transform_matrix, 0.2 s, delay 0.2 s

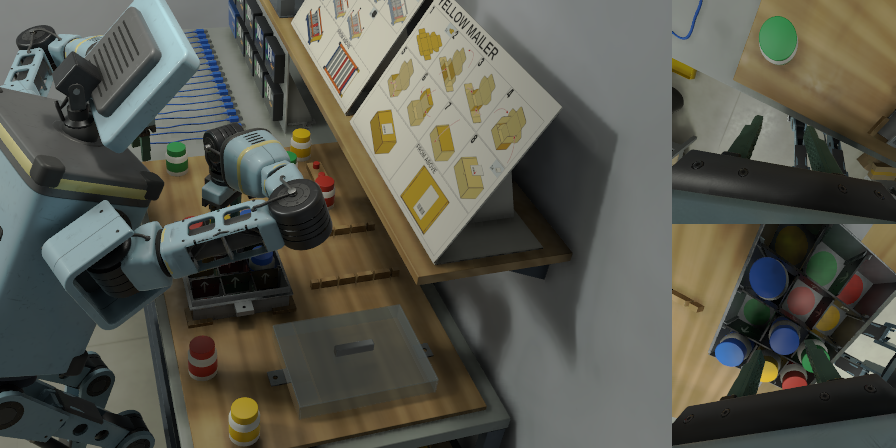R 372 -110 131, 0 0 -100, -91 -41 0, 57. L 348 251 128, 1 0 -100, -9 -100 0, 57. Base. Camera -316 -1271 1208, 51 59 -62, 79 -60 8
right matrix: 0.414 -0.910 0.000 0.372 -0.910 -0.414 0.004 -0.110 -0.003 -0.001 -1.000 0.131; gripper: 0.057
left matrix: 0.996 -0.091 0.007 0.348 -0.091 -0.996 -0.003 0.251 0.007 0.002 -1.000 0.128; gripper: 0.057
base: 0.000 0.000 0.000

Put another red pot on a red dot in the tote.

right matrix: 0.414 -0.910 -0.001 0.372 -0.910 -0.414 0.002 -0.110 -0.002 0.000 -1.000 0.131
left matrix: 0.996 -0.091 0.007 0.349 -0.091 -0.996 -0.003 0.251 0.007 0.002 -1.000 0.128
base: -0.001 0.001 -0.014
